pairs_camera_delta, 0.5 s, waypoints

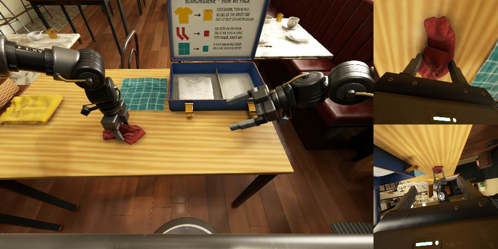R 149 -36 524, -85 28 46, -7 79 -61, 100. L -259 25 652, 1 62 79, 7 -79 61, 66. Base. Head 0 52. Camera 558, 0 -61 -79

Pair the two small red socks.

R: position x=+0 y=+0 z=+0 | L: position x=+1 y=+6 z=+9 rotation rx=+0.1 ry=+0.0 rz=+0.0 | base forward=+0 left=+0 turn_left=+0.0
